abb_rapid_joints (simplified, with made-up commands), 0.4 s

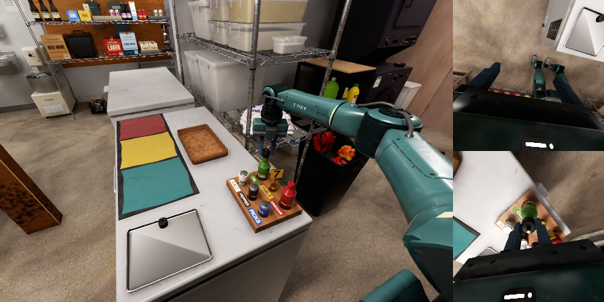R joints 85 46 -88 57 -92 87 -141, 577 -401 997, 0 0 -100, -47 -88 0, 28. L joints 131 73 -104 122 -66 105 -129, 333 311 1184, 0 -1 -100, 1 -100 1, 110. Torso joints 463. Base. Head -24 36. Camera 110 -36 1408, 74 -33 -58, -41 -91 0
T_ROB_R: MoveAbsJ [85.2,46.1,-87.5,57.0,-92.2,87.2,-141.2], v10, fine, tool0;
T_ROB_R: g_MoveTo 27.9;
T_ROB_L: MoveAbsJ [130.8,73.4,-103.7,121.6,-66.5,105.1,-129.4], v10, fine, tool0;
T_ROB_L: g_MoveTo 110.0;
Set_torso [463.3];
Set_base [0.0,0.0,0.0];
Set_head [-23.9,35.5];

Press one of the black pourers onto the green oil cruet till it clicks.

T_ROB_R: MoveAbsJ [84.4,45.8,-87.8,56.5,-92.6,86.4,-140.9], v30, fine, tool0;
T_ROB_R: g_MoveTo 0.0;
